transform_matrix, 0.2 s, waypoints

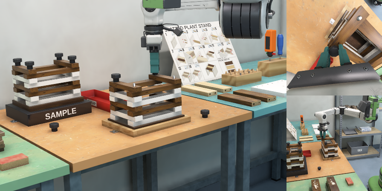R 829 -48 976, 0 0 -100, -80 60 0, 28. Base. Camera -577 856 1280, 83 -50 -23, -52 -85 -3
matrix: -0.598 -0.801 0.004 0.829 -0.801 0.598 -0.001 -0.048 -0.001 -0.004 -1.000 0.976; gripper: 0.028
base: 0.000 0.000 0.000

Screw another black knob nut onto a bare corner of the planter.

matrix: -0.637 -0.771 0.004 0.829 -0.771 0.637 -0.001 -0.048 -0.002 -0.004 -1.000 0.977; gripper: 0.040
